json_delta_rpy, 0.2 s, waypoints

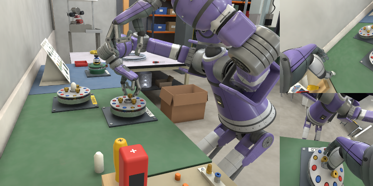R 464 -103 96, 0 1 -100, -83 56 1, 29, tips 14 25 125, 23 68 126, 6 69 125, -10 40 64. L 556 203 343, 0 0 -100, -98 19 0, 44, tips 15 -17 124, 24 -77 126, 6 -76 125, -10 -40 66. Base. Camera 702 799 436, -28 -90 -34, -96 29 2

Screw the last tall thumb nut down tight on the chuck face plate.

{"right": {"position": {"x": 1.1, "y": 0.6, "z": 0.0}, "rotation": {"roll": -0.5, "pitch": 0.2, "yaw": 26.5}, "thumb": {"thumb_x": 0.1, "thumb_y": 0.1, "thumb_z": 0.0}, "index": {"index_x": 0.0, "index_y": -0.1, "index_z": 0.0}, "middle": {"middle_x": 0.3, "middle_y": -0.3, "middle_z": 0.1}, "ring": {"ring_x": 0.0, "ring_y": 0.3, "ring_z": 1.5}}, "left": {"position": {"x": -0.1, "y": 0.1, "z": -0.2}, "rotation": {"roll": -0.1, "pitch": 0.0, "yaw": 0.0}, "thumb": {"thumb_x": 0.0, "thumb_y": -0.1, "thumb_z": 0.0}, "middle": {"middle_x": 0.0, "middle_y": 0.2, "middle_z": 0.0}, "ring": {"ring_x": 0.0, "ring_y": 0.0, "ring_z": 0.1}}, "base": {"forward": 0.0, "left": -0.2, "turn_left": 0.0}}
